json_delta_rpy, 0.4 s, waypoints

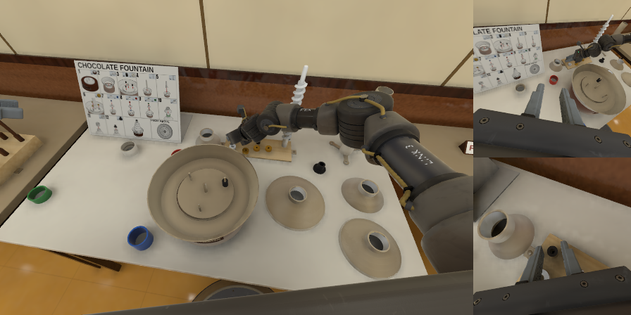R 721 -48 32, 58 33 -75, 50 -87 0, 31. L 490 409 389, 54 -61 -57, -75 -66 0, 28. Base. Camera 125 -7 641, 62 -6 -78, -9 -100 0

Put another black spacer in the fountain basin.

{"right": {"position": {"x": 0.0, "y": 0.2, "z": -0.2}, "rotation": {"roll": 0.5, "pitch": 0.0, "yaw": 0.1}, "grip": 0.00}, "left": {"position": {"x": 0.6, "y": -0.5, "z": 0.4}}}
